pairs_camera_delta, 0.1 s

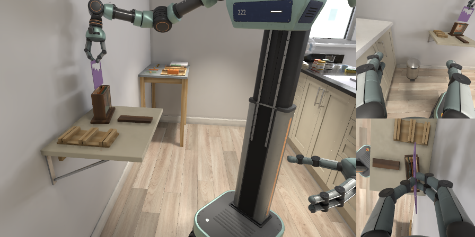R -395 -282 1064, -4 100 9, -99 -3 -11, 0, tips 0 -7 145, 12 8 146, -12 6 147. L 288 138 509, -96 15 24, 15 -44 89, 126, tips 0 75 145, 12 -74 147, -12 -74 147. Base. Camera 469, 3 -92 -40

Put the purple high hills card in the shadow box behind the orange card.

R: position x=-2 y=+3 z=+0 rotation rx=-0.7 ry=-1.9 rz=+0.6 thumb thumb_x=+0 thumb_y=+10 thumb_z=-5 index index_x=+0 index_y=-7 index_z=-3 middle middle_x=+0 middle_y=-10 middle_z=-5 | L: position x=+0 y=+0 z=+0 | base forward=+0 left=+0 turn_left=+0.0
